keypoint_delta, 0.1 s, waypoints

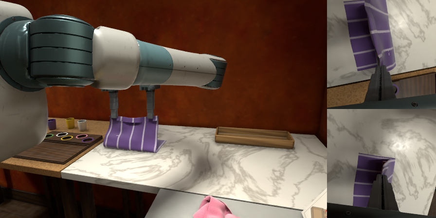R -68 274 943, -4 99 -9, -31 -10 -95, 2. L -241 280 994, -3 100 -9, -31 -10 -94, 2. Base. Camera 422, -1 25 97, 100 4 0

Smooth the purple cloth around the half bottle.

R519569558493497472496494481 L517561555494495481491498472 B500500500
